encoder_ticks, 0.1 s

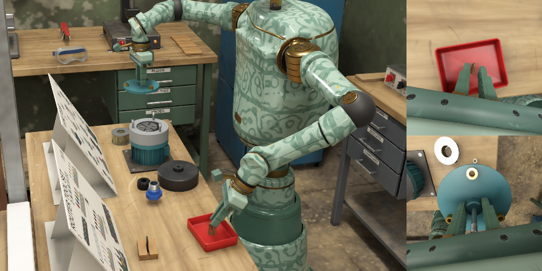R joints 90 55 -86 111 124 -111 81, 436 -259 200, 0 0 -100, 18 -98 0, 27. L joints 81 94 -115 115 67 -31 30, 371 448 54, 48 -13 -87, -26 -97 0, 16. Torso joints 399. Base. Camera 822 1706 979, -27 -85 -45, -96 29 4
3072,2676,1066,3311,3454,791,2970,27,2972,3114,739,3360,2811,1693,2393,16,399,0,0,2048

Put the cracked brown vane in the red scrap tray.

3074,2677,1066,3312,3457,789,2972,1,2973,3117,743,3362,2819,1687,2388,16,399,0,0,2048
